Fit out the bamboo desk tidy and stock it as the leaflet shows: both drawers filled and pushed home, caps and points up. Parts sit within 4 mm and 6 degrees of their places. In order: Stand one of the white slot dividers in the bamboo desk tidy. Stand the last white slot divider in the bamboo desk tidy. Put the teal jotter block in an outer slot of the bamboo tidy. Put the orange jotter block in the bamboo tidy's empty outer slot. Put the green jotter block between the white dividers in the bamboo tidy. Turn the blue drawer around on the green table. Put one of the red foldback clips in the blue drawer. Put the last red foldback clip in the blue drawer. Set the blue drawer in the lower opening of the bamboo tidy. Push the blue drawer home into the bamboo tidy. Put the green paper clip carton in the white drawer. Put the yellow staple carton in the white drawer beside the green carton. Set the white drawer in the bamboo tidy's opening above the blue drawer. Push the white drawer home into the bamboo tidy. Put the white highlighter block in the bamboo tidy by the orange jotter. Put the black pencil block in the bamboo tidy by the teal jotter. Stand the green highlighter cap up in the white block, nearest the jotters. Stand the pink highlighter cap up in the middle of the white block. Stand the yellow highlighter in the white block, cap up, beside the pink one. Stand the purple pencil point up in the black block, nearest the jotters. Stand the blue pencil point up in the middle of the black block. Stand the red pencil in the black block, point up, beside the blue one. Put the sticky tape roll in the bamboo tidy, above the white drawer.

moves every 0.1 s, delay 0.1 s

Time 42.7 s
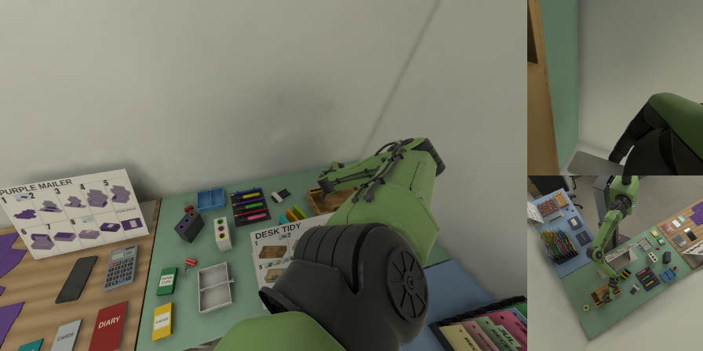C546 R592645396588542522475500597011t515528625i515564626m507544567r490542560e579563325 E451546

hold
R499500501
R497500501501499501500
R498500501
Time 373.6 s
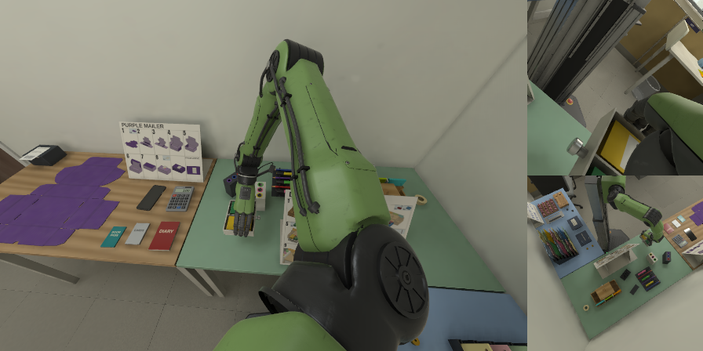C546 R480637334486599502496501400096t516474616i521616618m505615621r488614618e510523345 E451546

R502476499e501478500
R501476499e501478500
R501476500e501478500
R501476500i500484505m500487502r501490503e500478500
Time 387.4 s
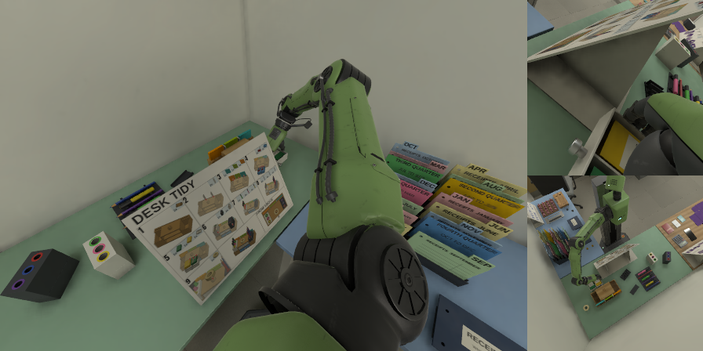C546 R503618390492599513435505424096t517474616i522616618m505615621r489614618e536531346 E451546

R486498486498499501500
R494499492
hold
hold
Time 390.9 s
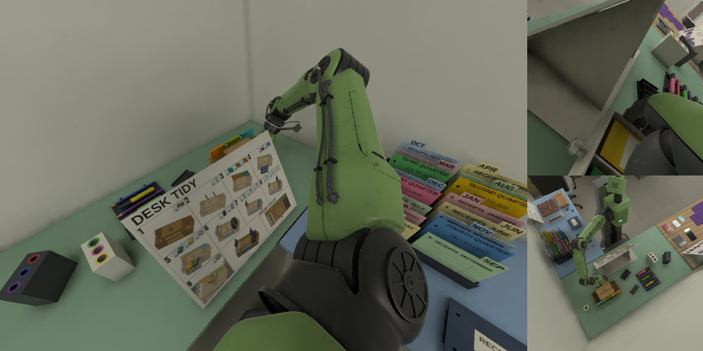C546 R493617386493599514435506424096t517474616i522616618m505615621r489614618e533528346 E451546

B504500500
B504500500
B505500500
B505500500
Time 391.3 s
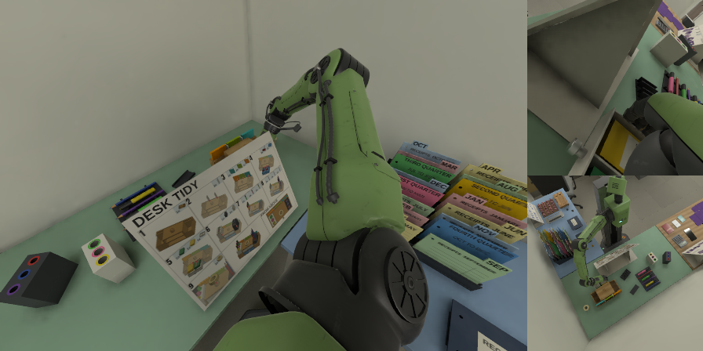C546 R494617386493599514435506424096t517474616i522616618m505615621r489614618e533528346 E451546

B505500500
B505500500
B504500500
B504500500
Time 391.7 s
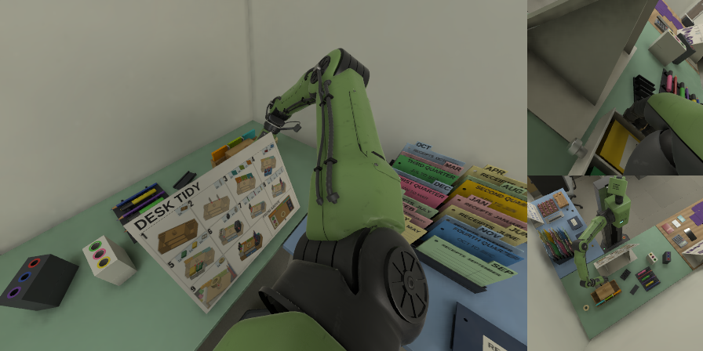C546 R494617386493599514435506424096t517474616i522616618m505615621r489614618e533528346 E451546

B503500501
B503500500
hold
hold
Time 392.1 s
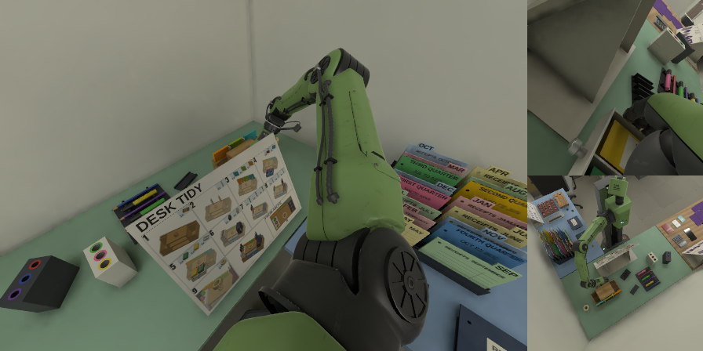C546 R494617386493599514435506424096t517474616i522616618m505615621r489614618e533528346 E451546

hold
R500500500t500508503i499486505m499490502r500492503
Rt497503501i500495502m500496501r500497501
Rt499499500i500501500m500501500r500501500
Rt498498499i500501499m501502499r500502498
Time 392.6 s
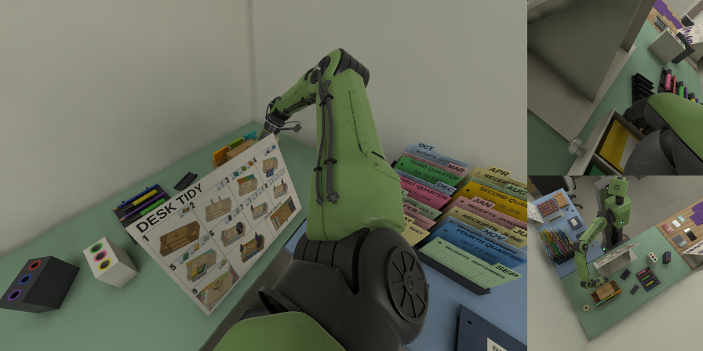C546 R494618386492599514435506424096t519474616i522617618m505615621r489614618e533528346 E451546

Rt501496497i500502498m500503497r500503498
Rt504496496i500503497m500504496r500504497
Rt498495495i500508494m499509492r500508493
Rt497497497i499506496r499509493
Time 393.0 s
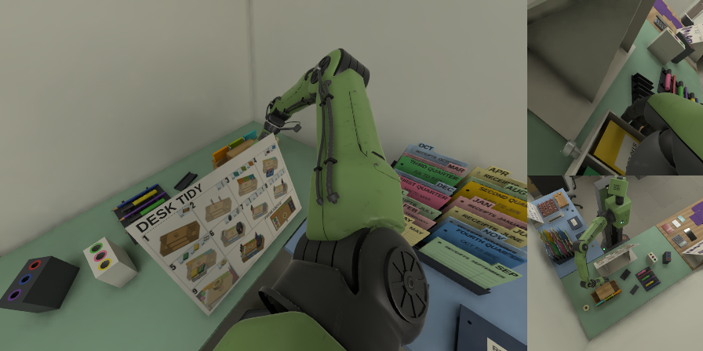C546 R494617386493599514435506424096t519470614i522619616m506618619r489618615e533528346 E451546

hold
Rt498501500m499501499r499503498
hold
hold
R500498499
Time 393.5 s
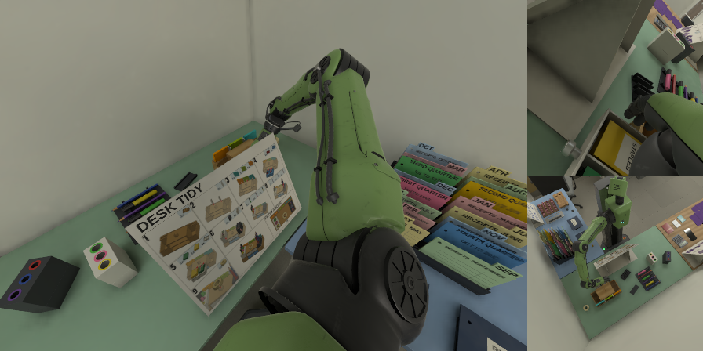C546 R494617386493599514435506424096t515468611i521625612m504626613r488626609e533528346 E451546

R500491499e500492500
R500483500e500483500
R500478499e500479500
R500479499e500479500
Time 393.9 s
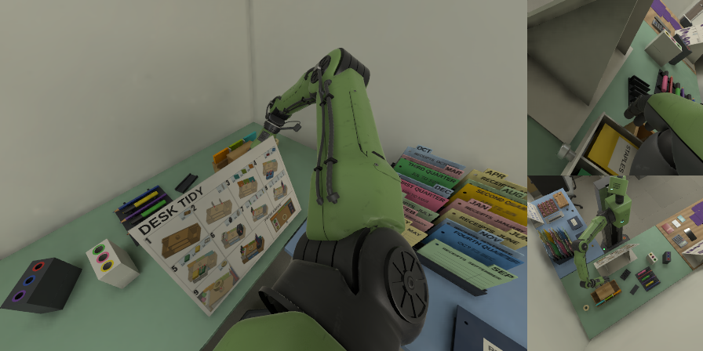C546 R493617386492599514435505424096t515468611i521625612m504625613r488626609e533527346 E451546

R500482499e500482500
R500490500e500490500
R500497500
hold
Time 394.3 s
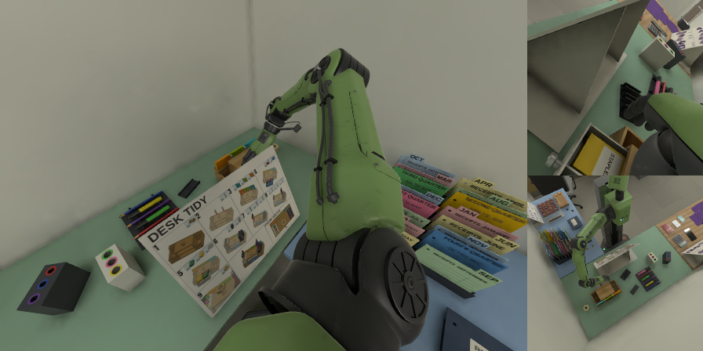C546 R494618386492599514435506424096t515468611i521625612m504625613r488626609e533528346 E451546

hold
hold
Rt501500500
Rt520513507i501503498m500502500
Rt550542506i503510493m500509499r499504499
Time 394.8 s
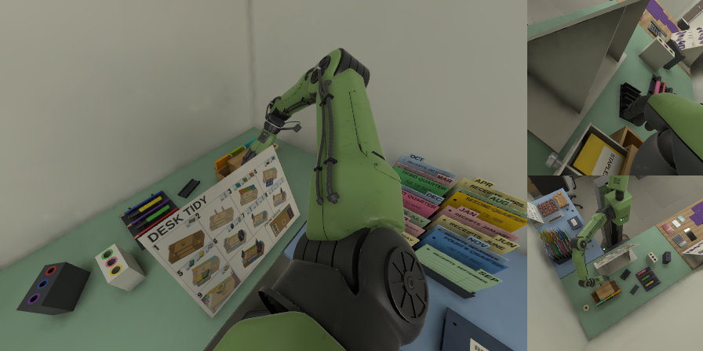C546 R494617386492599514435505424096t515468611i521625612m504625613r488626609e533528346 E451546

Rt564574492i504513491m500520495r497508497
Rt545596470i504510492m500524490r496515492
Rt502596457i503509491m500515493r496514490
Rt475568467
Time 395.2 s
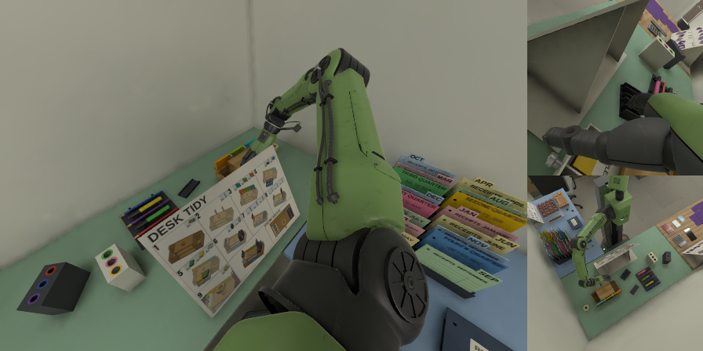C546 R494617386492599514435505424076t586553598i526638602m504649605r485638603e533528346 E451546

Rt475533485i500503497
Rt486507500i496488512m500490509r499499502
Rt493487510i490458528m500449521r501473519
Rt487471514i490426528m501406501r504422516
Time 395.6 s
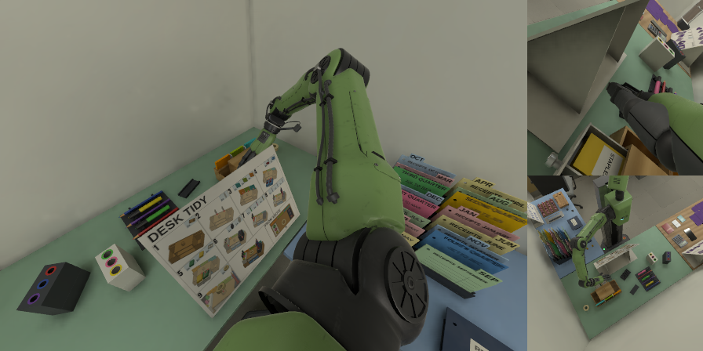C546 R494617386492599514435505424025t560601576i524636605m504645610r483643599e533527346 E451546

Rt476459509i495420514m502409466r507402478
Rt469457497m502444451r506427450
Rr504471457
Rt485482494m501497488r501496483
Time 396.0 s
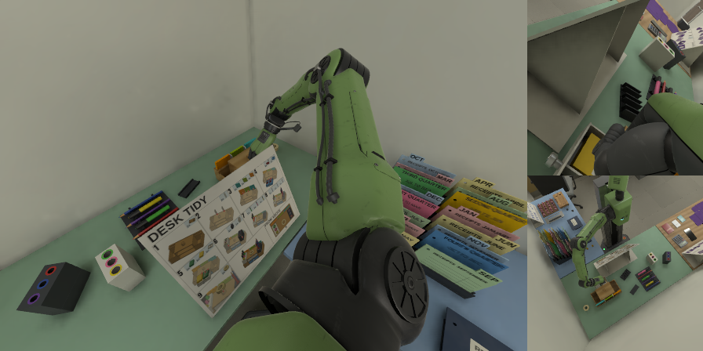C546 R494617386492599514435505424000t532556585i517553626m506545582r490541578e533528346 E451546

Ri500497499m500500496r500499494
R502500499500499501500m500500498r500500495
R510500497499498506500t498498499
R518501494499496512500i500499500
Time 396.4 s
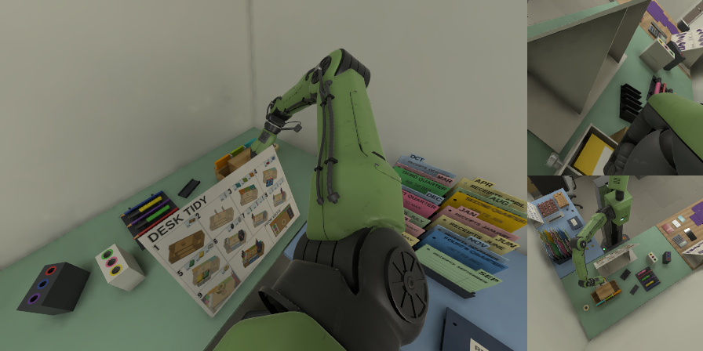C546 R494617386492599513435505424000t522545581i517549625m506544575r490540568e533528346 E451546

R526503489500495520500
R529505485501494526500
R526507481502493527500
R520507481503494525500
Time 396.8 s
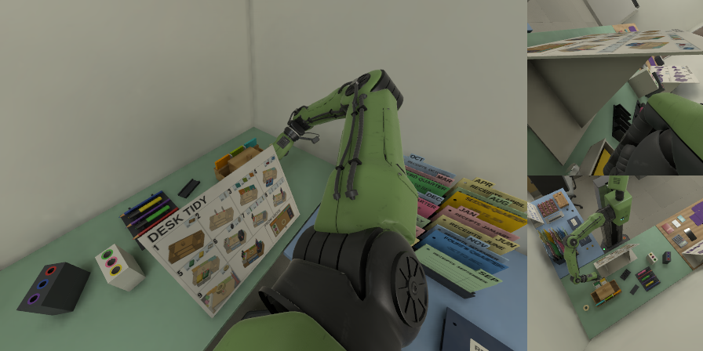C546 R504619380459590512444485419000t521544580i517548625m506543574r490540566e551535343 E451546

R512505485503496520500
R506503490502498513500
R503502495
hold
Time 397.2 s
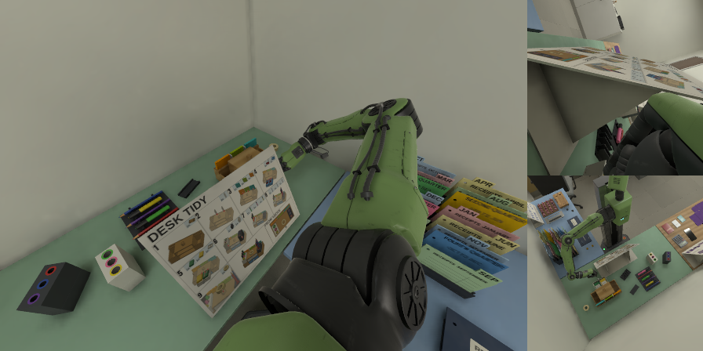C546 R508620375436576512454474415000t521544580i517548625m506543574r490540566e565547337 E451546

R500500499500500500500
hold
R500500500
R500505500e500505500
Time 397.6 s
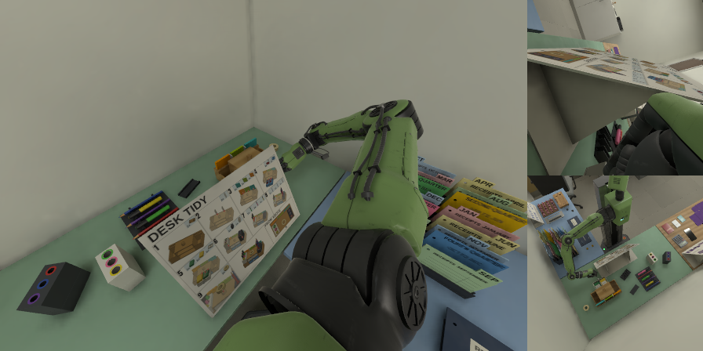C546 R508620375436576512454474415000t521544580i517548625m506543574r490540566e566547337 E451546

R499514500e500513500
R499521500e500520500
R500522501e500522500
R500519501e500520500
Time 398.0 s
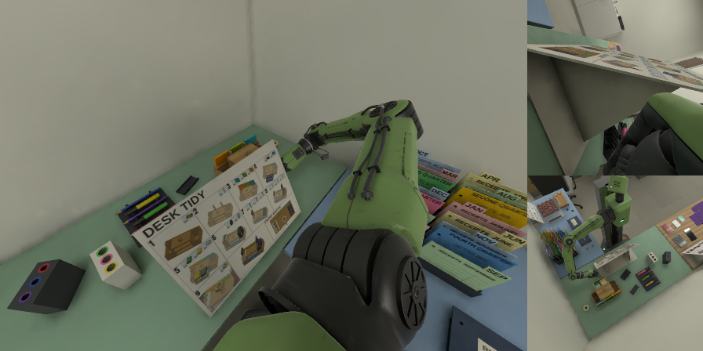C546 R508621374436576512454474415000t521544580i517548625m506543574r490540566e566546337 E451546

R500512500e500513500
hold
hold
R495500501501501499500
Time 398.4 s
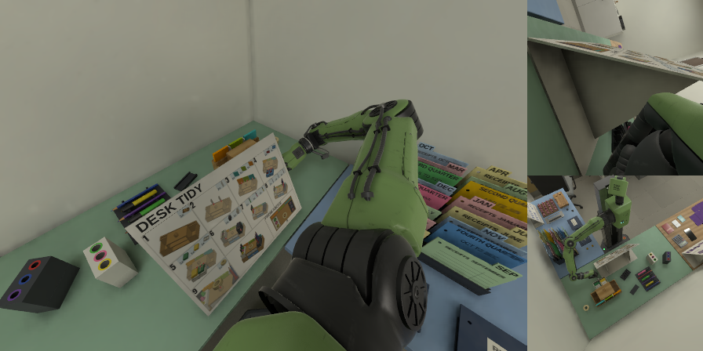C546 R508620375436576512454474415000t521544580i517548625m506543574r490540566e566547337 E451546

R491500504502502499500
R488499507503503498500
R488499508504503498500
R488498509504503498500
